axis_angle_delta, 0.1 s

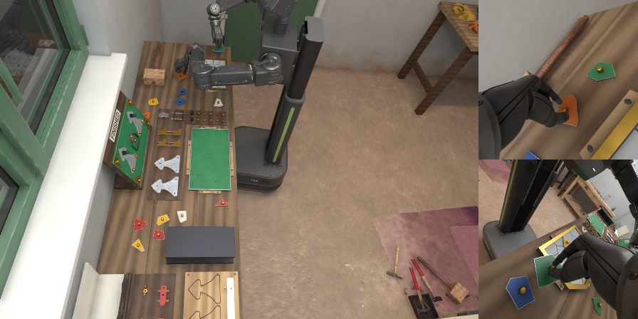R 362 -265 77, 0 0 -100, -43 90 0, 1, tips 14 29 105, 14 48 106, 6 37 54, -8 36 48, -18 35 44. L 542 -30 33, -1 0 -100, -99 11 1, 10, tips 13 -24 105, 13 -55 106, 5 -37 62, -9 -34 55, -18 -32 50. Base. Camera 206 1384 1251, -4 -58 -81, -99 -10 11

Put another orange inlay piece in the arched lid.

right position: 0.0 0.0 0.0; rotation: -1.00 0.07 -0.03 0.1; gripper: 0.0; thumb: 0.1 1.0 -0.3; index: 0.1 -1.0 -0.3; middle: 0.0 0.0 0.1; ring: 0.0 0.0 0.0; little: 0.0 0.0 0.0
left position: 0.2 0.1 -1.4; rotation: 0.23 -0.25 0.94 0.9; thumb: 0.0 0.0 0.0; index: 0.0 0.0 0.0; middle: 0.0 0.0 0.0; ring: 0.0 0.0 0.0; little: 0.0 0.0 -0.1
